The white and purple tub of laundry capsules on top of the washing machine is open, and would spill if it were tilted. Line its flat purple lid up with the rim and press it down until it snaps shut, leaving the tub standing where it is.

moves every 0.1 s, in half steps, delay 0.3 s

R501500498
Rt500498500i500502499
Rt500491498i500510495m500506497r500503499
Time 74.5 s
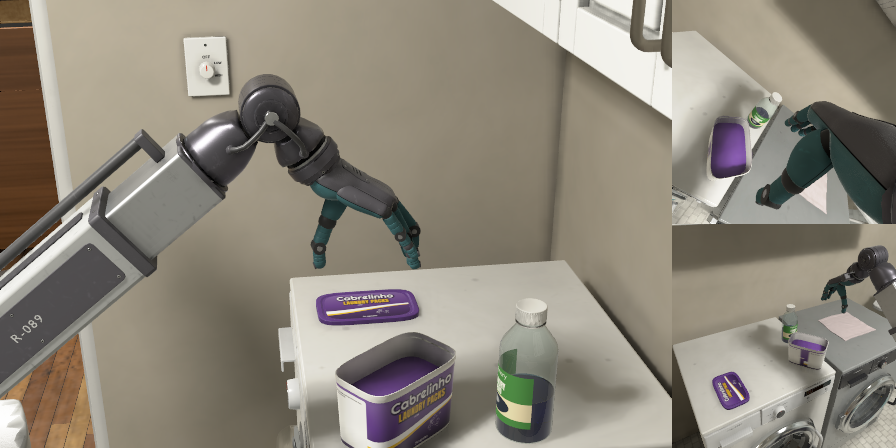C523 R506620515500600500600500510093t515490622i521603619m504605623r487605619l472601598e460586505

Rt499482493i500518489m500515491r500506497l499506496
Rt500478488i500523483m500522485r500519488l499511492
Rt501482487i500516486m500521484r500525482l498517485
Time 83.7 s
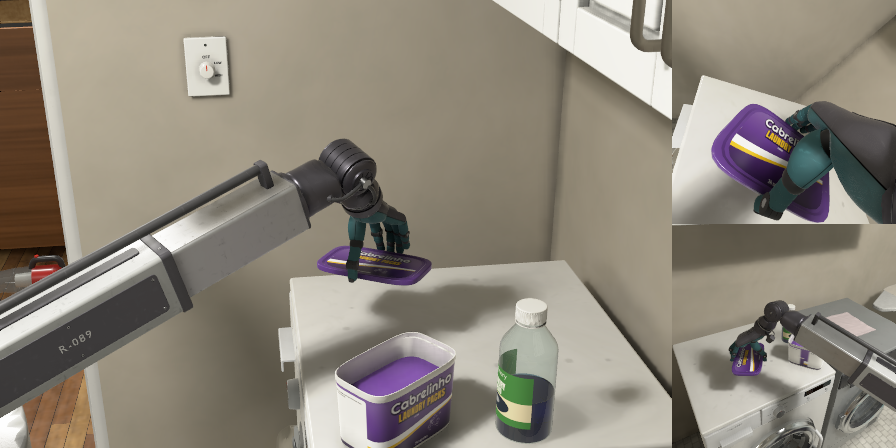C523 R511662600498600498553502585093t515483618i522606618m504607621r488611616l472599600e480619562

R506484458500536500500
R508486457498536499500
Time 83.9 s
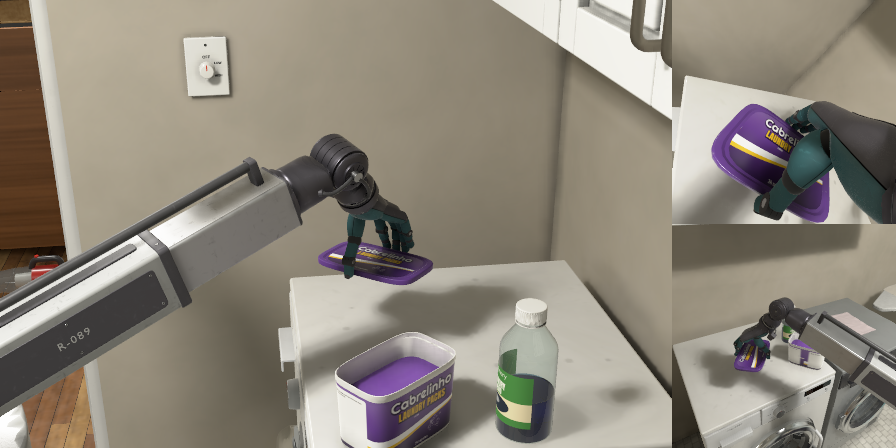C523 R511659596498600499564502577093t515483618i522606618m504607621r488611616l472599600e477617560

R508490457498536499500
R506494456500536500500
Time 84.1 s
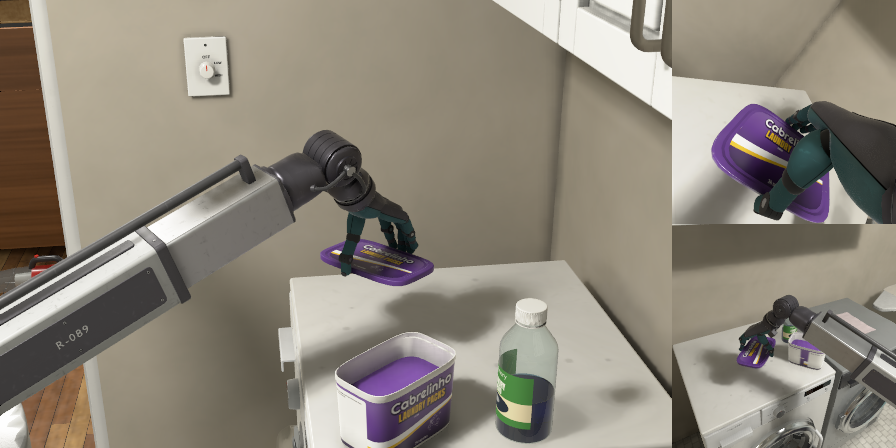C523 R512657592498600499574502567093t515483618i522606618m504607621r488611616l472599600e475615558

R507498454500536500500
R509500455500536500500
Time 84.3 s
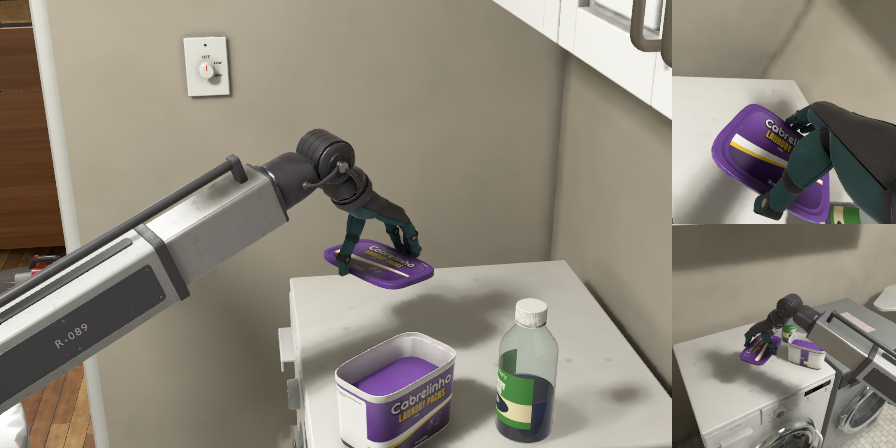C523 R513656587498600499582502557093t515483618i522606618m504607621r488611616l472599600e473614556

R509500455498536499500
R506500456498536499500
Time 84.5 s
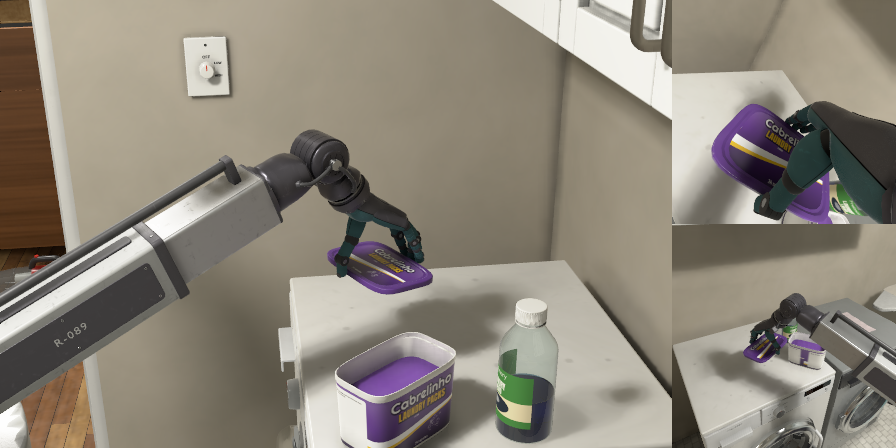C523 R513656582498600500589502545093t515483618i522606618m504607621r488611616l472599600e471614554

R506500456500536500500
R509502455500536500500
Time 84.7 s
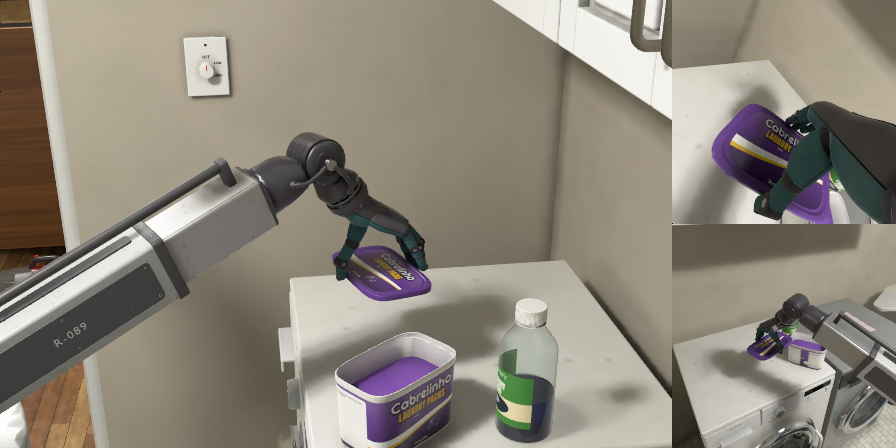C523 R514656577498600500595502532093t515483618i522606618m504607621r488611616l472599600e470614553

R509502455498536499500
R507502454498536499500
